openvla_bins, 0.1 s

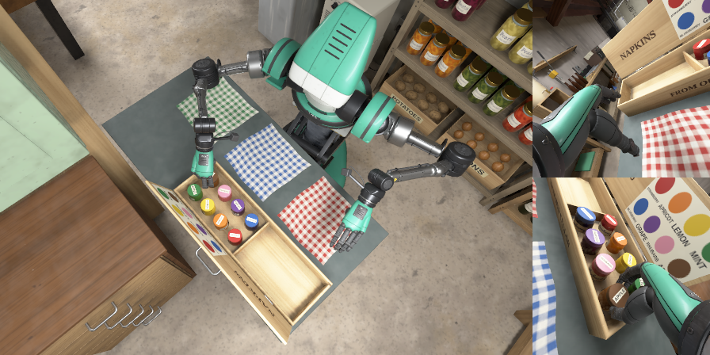R -207 -1 1273, -4 38 92, -9 92 -39, 42, tips 16 16 124, 24 74 125, 6 72 125, -10 43 56, -22 42 51. L 244 181 1136, -23 61 75, 47 -61 64, 96, tips 15 12 123, 21 -106 124, 4 -106 125, -13 -107 122, -28 -104 102. Base. Camera 1264, 5 -37 -93

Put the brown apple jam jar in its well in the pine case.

128 129 129 128 128 128 72 128 128 128 128 128 128 128 128 128 128 128 128 128 128 128 128 128 128 128 128 128 255 128 128 128 128 128 128 128 128 128 128 128 128 128 128 128 128 128 128
